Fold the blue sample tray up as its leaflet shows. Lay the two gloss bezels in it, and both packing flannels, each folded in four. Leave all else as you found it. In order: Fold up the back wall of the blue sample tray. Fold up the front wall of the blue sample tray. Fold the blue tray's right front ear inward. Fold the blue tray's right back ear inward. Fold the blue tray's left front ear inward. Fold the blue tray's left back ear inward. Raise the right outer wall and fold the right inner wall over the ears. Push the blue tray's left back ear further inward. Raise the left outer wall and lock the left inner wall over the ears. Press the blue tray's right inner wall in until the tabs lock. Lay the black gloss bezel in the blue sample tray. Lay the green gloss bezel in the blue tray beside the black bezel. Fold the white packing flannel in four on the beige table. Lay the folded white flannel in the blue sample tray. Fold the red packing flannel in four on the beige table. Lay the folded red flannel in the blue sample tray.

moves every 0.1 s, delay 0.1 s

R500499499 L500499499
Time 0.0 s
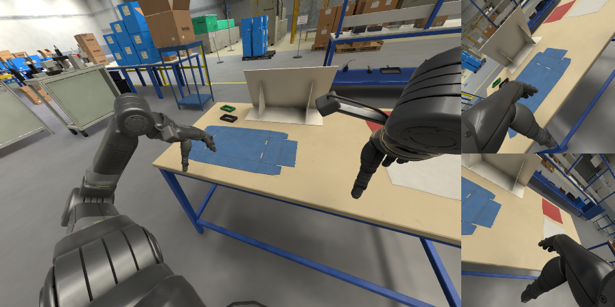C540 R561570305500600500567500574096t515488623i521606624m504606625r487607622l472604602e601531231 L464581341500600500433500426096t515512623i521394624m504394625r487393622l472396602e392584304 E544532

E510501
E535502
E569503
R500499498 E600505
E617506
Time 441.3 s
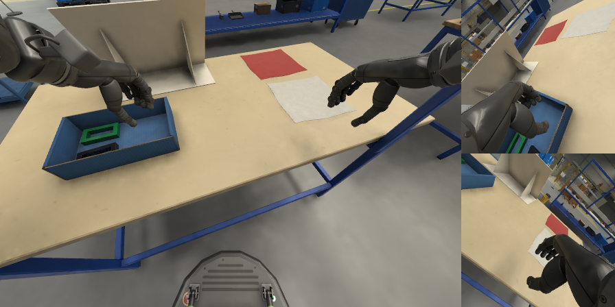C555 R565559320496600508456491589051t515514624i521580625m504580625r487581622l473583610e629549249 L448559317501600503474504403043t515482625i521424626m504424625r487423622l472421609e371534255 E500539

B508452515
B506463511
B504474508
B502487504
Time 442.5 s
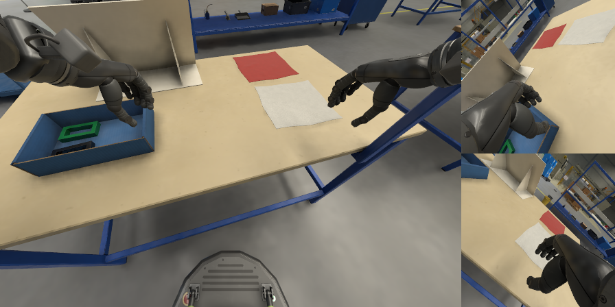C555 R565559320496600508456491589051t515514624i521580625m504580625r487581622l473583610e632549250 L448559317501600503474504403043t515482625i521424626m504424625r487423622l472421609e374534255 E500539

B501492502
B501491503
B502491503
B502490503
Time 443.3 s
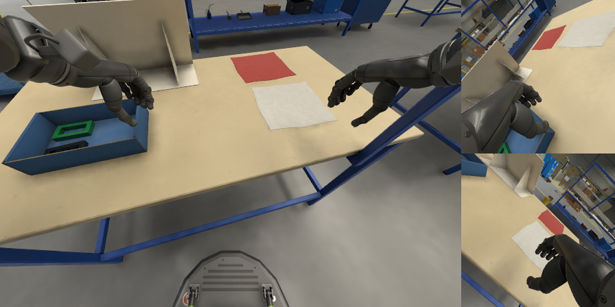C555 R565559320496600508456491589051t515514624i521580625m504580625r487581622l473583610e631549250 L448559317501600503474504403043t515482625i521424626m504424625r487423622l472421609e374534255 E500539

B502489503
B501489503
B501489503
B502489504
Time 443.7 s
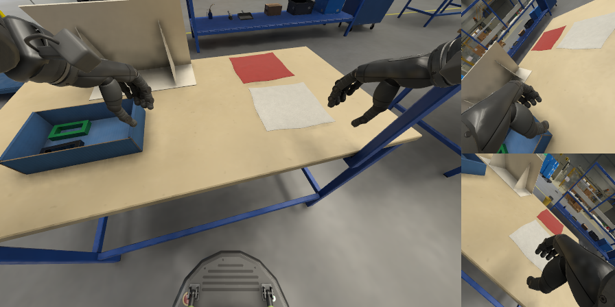C555 R565559320496600508456491589051t515514624i521580625m504580625r487581622l473583610e631549250 L448559317501600503474504403043t515482625i521424626m504424625r487423622l472421609e374534255 E500539

B502490504
B502490503
B501491502
B501491502
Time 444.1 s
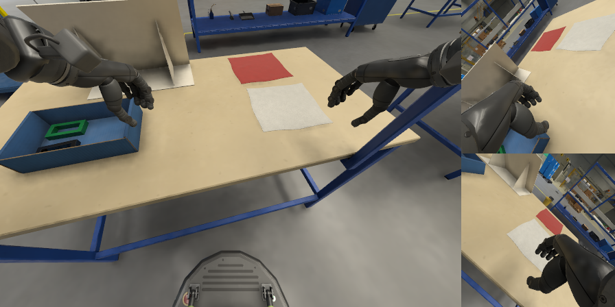C555 R565559320496600508456491589051t515514624i521580625m504580625r487581622l473583610e631549250 L448559317501600503474504403043t515482625i521424626m504424625r487423622l472421609e374534255 E500539

B501492503
B501493503
B501494502
B501495501
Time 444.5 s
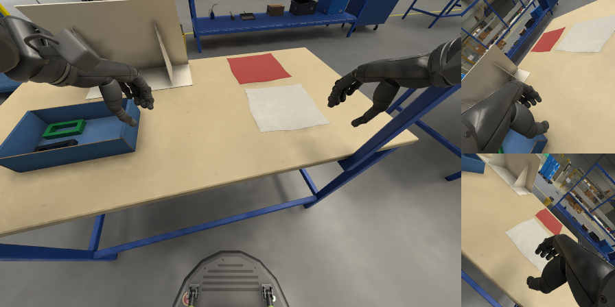C555 R565559320496600508456491589051t515514624i521580625m504580625r487581622l473583610e632549250 L448559317501600504474504403043t515482625i521424626m504424625r487423622l472421609e374534255 E500539

B501496501
B501497501
hold
hold
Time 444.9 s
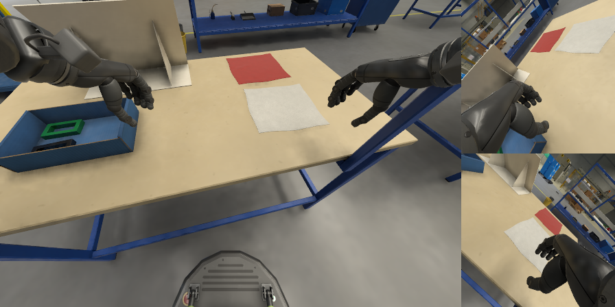C555 R565559320496600508456491589051t515514624i521580625m504580625r487581622l473583610e632549250 L448559317501600504474504403043t515482625i521424626m504424625r487423622l472421609e374534255 E500539

B500499500
hold
B500498501
B500497501
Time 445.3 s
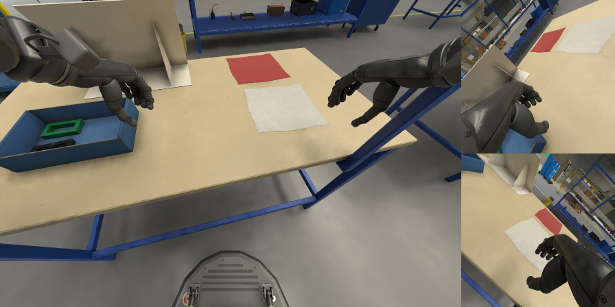C555 R565559320496600508456491589051t515514624i521580625m504580625r487581622l473583610e632549250 L448559317501600504474504403043t515482625i521424626m504424625r487423622l472421609e374534255 E500539

B501495502
B501495502
B501495502
B500495501
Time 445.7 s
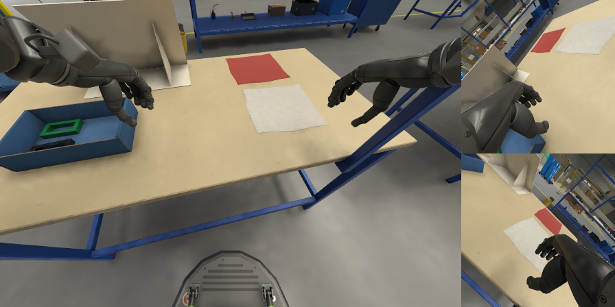C555 R565559320496600508456491589051t515514624i521580625m504580625r487581622l473583610e632549250 L448559317501600504474504403043t515482625i521424626m504424625r487423622l472421609e374534255 E500539

B501495501
B501495501
B501496502
B500497501
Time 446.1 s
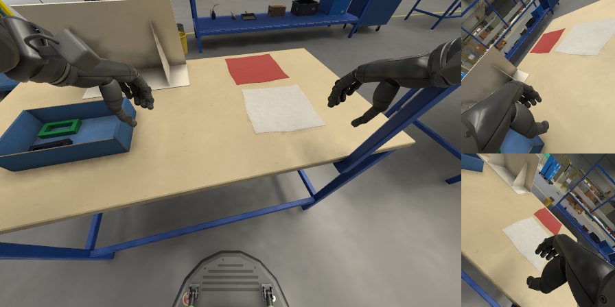C555 R565559320496600508456491589051t515514624i521580625m504580625r487581622l473583610e632549250 L448559317501600504474504403043t515482625i521424626m504424625r487423622l472421609e374534255 E500539

B500498501
hold
B500499500
hold
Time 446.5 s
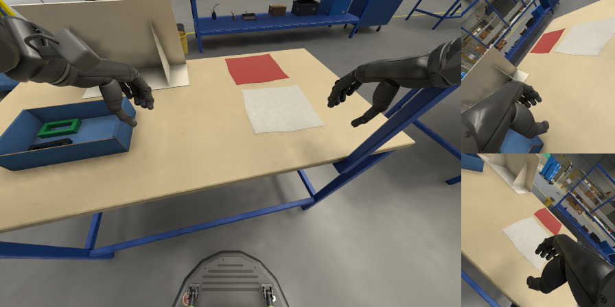C555 R565559320496600508456491589051t515514624i521580625m504580625r487581622l473583610e632549251 L448559317501600504474504403043t515482625i521424626m504424625r487423622l472421609e375534255 E500539

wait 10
R501499499
hold
hold
hold
hold
hold
hold
B500504500
B500514499
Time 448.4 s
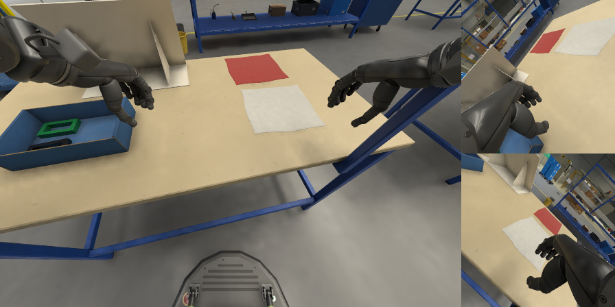C555 R565559320496600508456491589051t515514624i521580625m504580625r487581622l473583610e632549251 L448559317501600504474504403043t515482625i521424626m504424625r487423622l472421609e375534255 E500539

B500528497
B501541496
B501552495
B501560495
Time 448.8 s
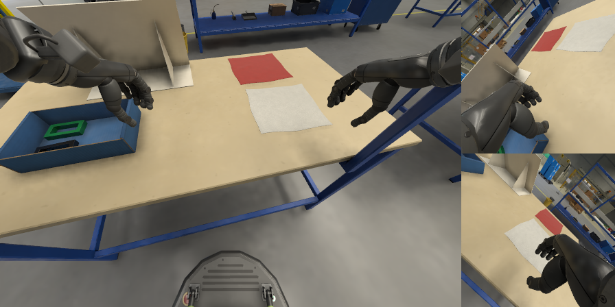C555 R564559320496600508456491589051t515514624i521580625m504580625r487581622l473583610e630549251 L447559317500600504475504403043t515482625i521424626m504424625r487423622l472421609e373535255 E500539

B501565494
B502566494
B502566493
B502561494
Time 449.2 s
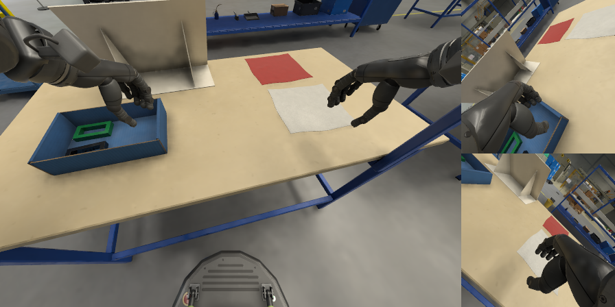C555 R565559320496600508456491589051t515514624i521580625m504580625r487581622l473583610e632549251 L448559317501600504474504403043t515482625i521424626m504424625r487423622l472421609e374534255 E500539

B501554495
B501544496
B500532497
B500519498
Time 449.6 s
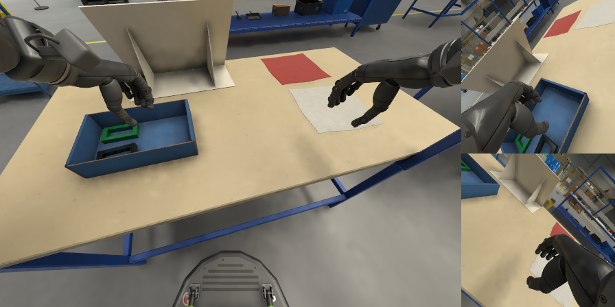C555 R565559320497600508456491589051t515514624i521580625m504580625r487581622l473583610e633549250 L448559317501600503474504403043t515482625i521424626m504424625r487423622l472421609e376534255 E500539

hold
hold
hold
hold
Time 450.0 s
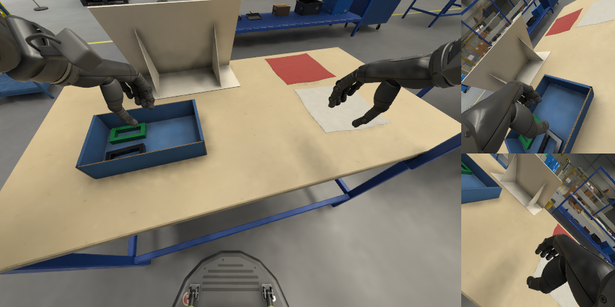C555 R565559320496600508456491589051t515514624i521580625m504580625r487581622l473583610e633549250 L449559317501600504474504403043t515482625i521424626m504424625r487423622l472421609e375534256 E500539

hold
hold
hold
hold
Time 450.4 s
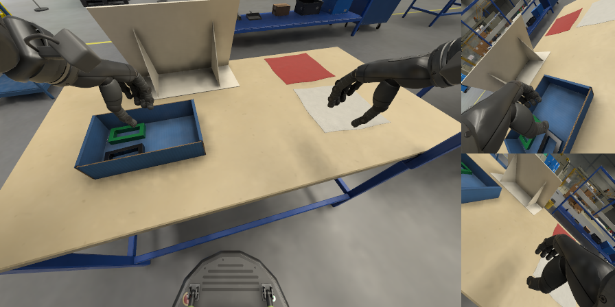C555 R565559320496600508456491589051t515514624i521580625m504580625r487581622l473583610e632549250 L448559317501600504474504403043t515482625i521424626m504424625r487423622l472421609e375534255 E500539

R503501510500501500500t500498500i500502500m500501500r500501500l500501500
R505504521499503500500t500497500i500503500m500502500r500502500l500502500
R508508533498504499500t500495500i500506500m500505500r500506500l500505500
R509510538498505499500t500498500i500502500m500502500r500503500l500502500
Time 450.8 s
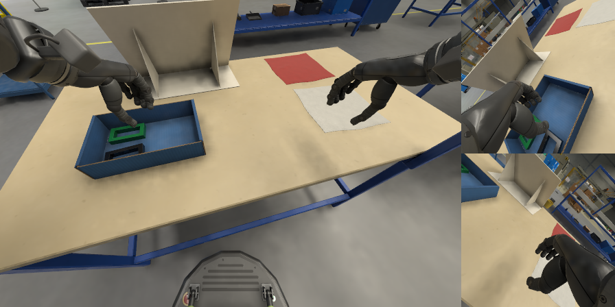C555 R565560323496600508457491590054t515512624i521581625m504581625r487582622l473584610e631549253 L448559317501600504474504403043t515482625i521424626m504424625r487423622l472421609e374534255 E500539

R510511540499505499500t500494500i500506500m500506500r500506500l500505499
R510512539499506500500t501498500i500502500m500502500r500502500l500502500
R509514538499506499500t501493500i500507500m500507500r500507500l500505498
R509516537499506499500t500498500i500502500m500502500r500502500l500501500
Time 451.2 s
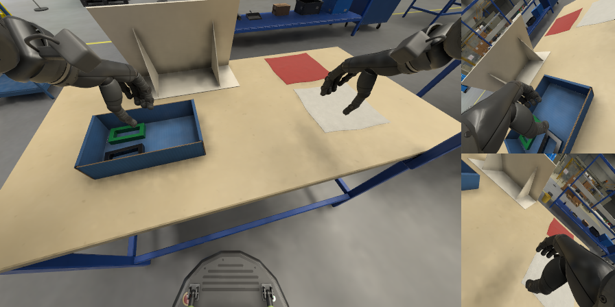C555 R569564338498600505463495593065t515507624i521587625m504587625r487588622l472590609e627551261 L448559317501600503474504403043t515482625i521424626m504424625r487423622l472421609e375534255 E500539

R509519537499505499500t500493500i500506500m500507500r500506500l500506498e487503519
R509521535499505499500t500497500i500502500m501502500r500502500l500502499
R508523533499505499500t500493500i500507500m501507500r500507500l500506498
R507527530499506499500t500494500i500506500m500506500r500506500
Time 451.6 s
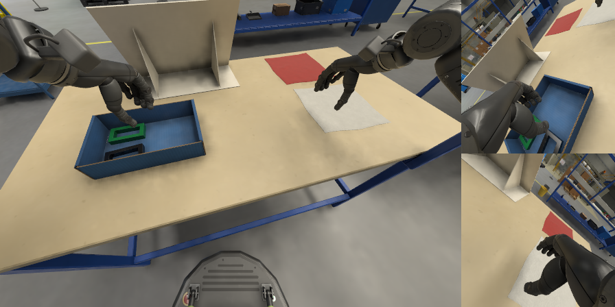C555 R572572353499600502470497595076t515501624i521593625m504593625r487593622l473594607e622553268 L448559317501600504474504403043t515482625i521424626m504424625r487423622l472421609e374534255 E500539

R506531527499506500500
R505533522499505500500
R504529516500504499500
R502522509500503499500
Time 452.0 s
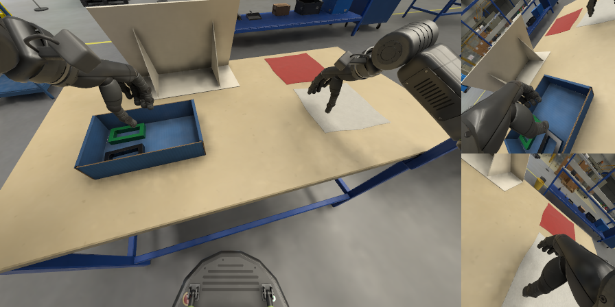C555 R575584364499600500477500597088t515495624i521599625m504598625r487599622l472598605e617557273 L448559317501600504474504403043t515482625i521424626m504424625r487423622l472421609e374534255 E500539

R500511504
R500504500500501500500
hold
hold
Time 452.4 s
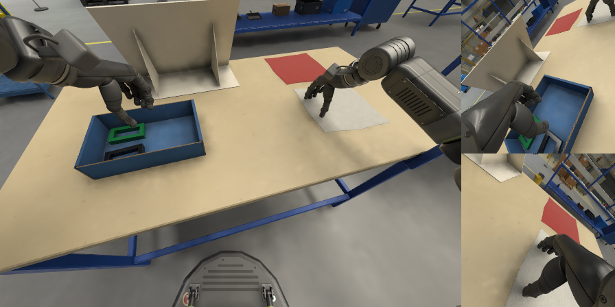C555 R575590366500600500480500598088t515495624i521599625m504598625r487599622l472598605e615559274 L448559317501600504474504403043t515482625i521424626m504424625r487423622l472421609e374534255 E500539

hold
hold
R500498500
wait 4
R500500499
R500501499
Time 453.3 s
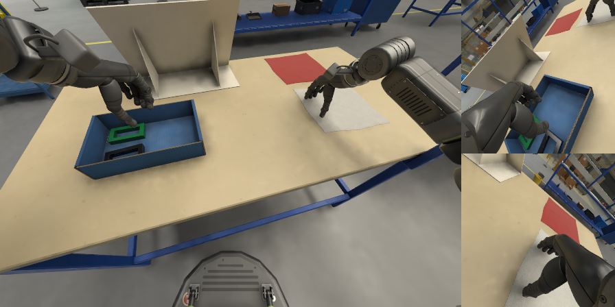C555 R575590367500600500480500598088t515495624i521599625m504598625r487599622l472598605e615559274 L448559317501600504474504403043t515482625i521424626m504424625r487423622l472421609e374534255 E500539

R500502499
R500501499
R500501499
R500501499
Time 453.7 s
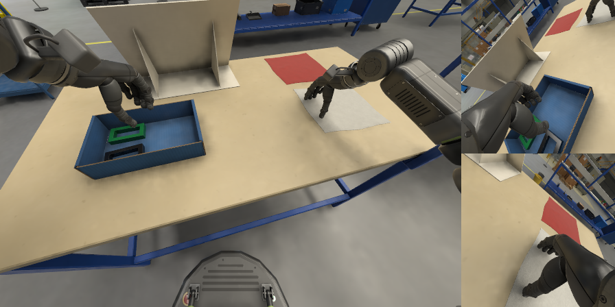C555 R575591367500600500480500598088t515495624i521599625m504598625r487599622l472598605e615559274 L448559317501600504474504403043t515482625i521424626m504424625r487423622l472421609e374534255 E500539

R500501499
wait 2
Ri499500500
R500501499
hold
Ri500499500
R496501498
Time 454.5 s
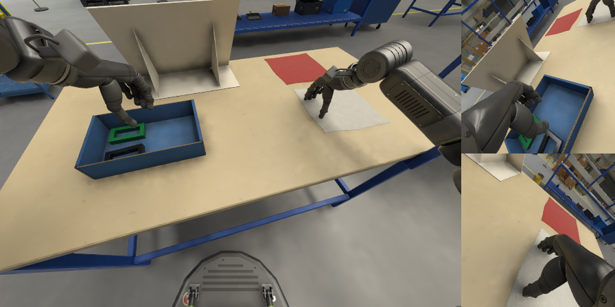C555 R576591367500600501480499598089t515495624i521599625m504598625r487599622l472598605e616560274 L448559317501600504474504403043t515482625i521424626m504424625r487423622l472421609e375534255 E500539

R488502495m501500501
R478502493499501500500
R472502491
R468502490499501500500
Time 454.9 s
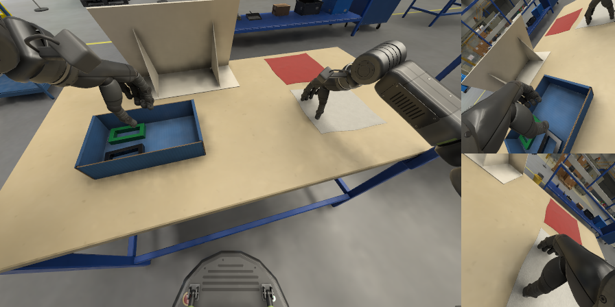C555 R571591365500600501481499598088t515495624i521598625m504599625r487599622l472598605e615560275 L448559317501600504474504403043t515482625i521424626m504424625r487423622l472421609e374534255 E500539

R468502490499501500500
R467502490499501500500
R467502490499501500500t501500500
R467502490499501500500
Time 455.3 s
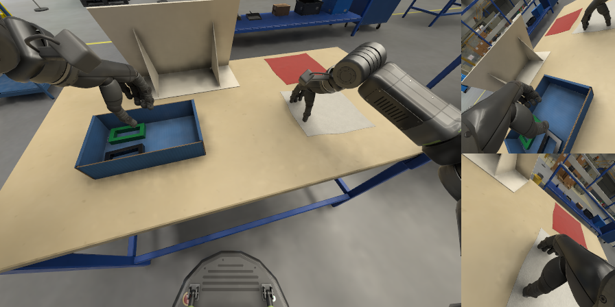C555 R559591362500600501482499598088t515495624i521598625m504599625r487599622l472598605e612561277 L448559317501600503474504403043t515482625i521424626m504424625r487423622l472421609e375534255 E500539

R467502490
R467502490499501500500
R467502489
R467502489499501500500m500499500
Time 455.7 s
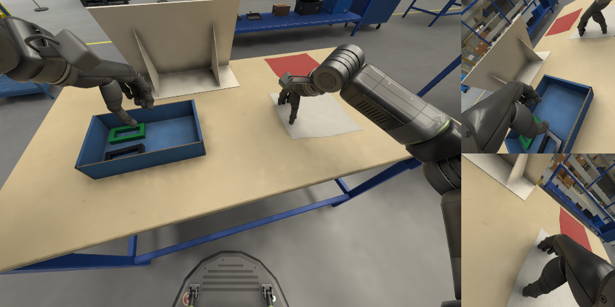C555 R547591359500600501484499599088t515495624i521598625m504599625r487599622l472598605e608562281 L448559317501600504474504403043t515482625i521424626m504424625r487423622l472421609e375534255 E500539

R468502490498501500500
R468502490499502501500
R467501490m501499500
R467502490499501500500i500501500
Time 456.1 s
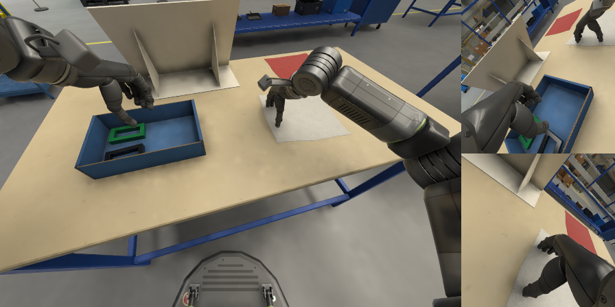C555 R535591355500600501486499599088t515495624i521598625m504599625r487599622l472598605e602562285 L448559317501600504474504403043t515482625i521424626m504424625r487423622l472421609e375534255 E500539

R467501490
R467502490499501500500i501500500
R468502489
R468502489499501500500
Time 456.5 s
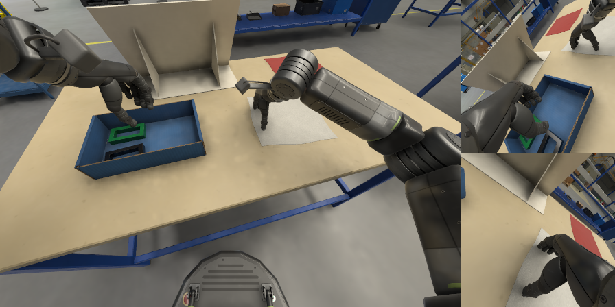C555 R523591352500600501487499599089t515495624i521599625m504598625r487599622l472598605e595563290 L448559317501600504474504403043t515482625i521424626m504424625r487423622l472421609e375534255 E500539

R468501489499501500500t501500500
R468501490
R468502490499501500500m500499501
R471501491499501500500
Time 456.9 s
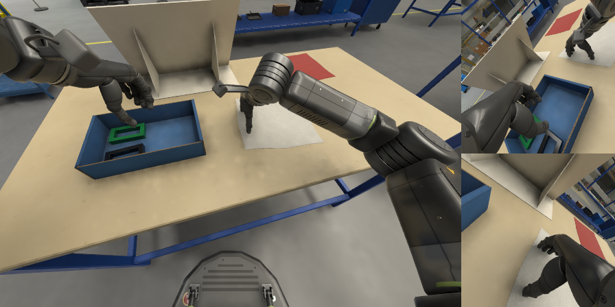C555 R511591348500600501489499599089t515495624i521599625m504599625r487599622l472598605e586563294 L448559317501600504474504403043t515482625i521424626m504424625r487423622l472421609e375534255 E500539

R476501492
R485501495499501500500i500499500
R493502497
hold
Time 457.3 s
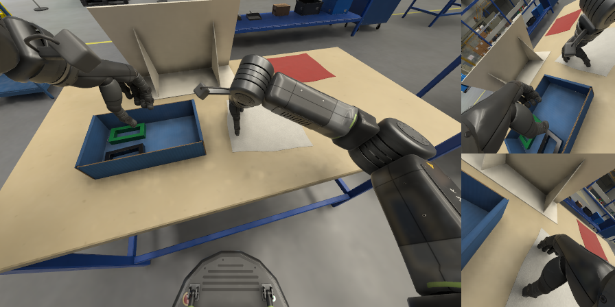C555 R503591346500600501490499600088t515495624i521598625m504599625r487599622l472598605e579563296 L448559317501600504474504403043t515482625i521424626m504424625r487423622l472421609e375534255 E500539

Ri500501500m501499501
hold
R500501498
R500496498
R501490499t500502500i500497500m501497500r500498500l500502499 L502499501
R506486502499499501500t500508501i499495501m500498500r500495500l500498501 L510499507
